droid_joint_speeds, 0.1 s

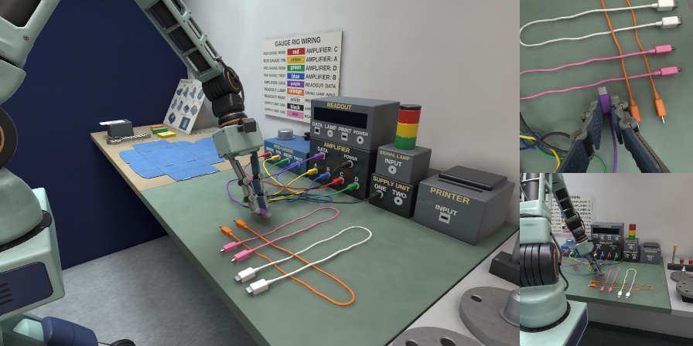R joints -23 32 -14 112 -26 41 114, 483 -23 51, 4 -41 -91, -99 -12 1, 15. Torso joints 304. Base. Camera 131 -537 355, 54 77 -35, 81 -58 -3

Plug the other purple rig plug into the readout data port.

[0.00, -0.02, 0.00, 0.00, 0.00, 0.02, -0.01, 1.00, 0.001, 0.000, 0.000, 0.00]
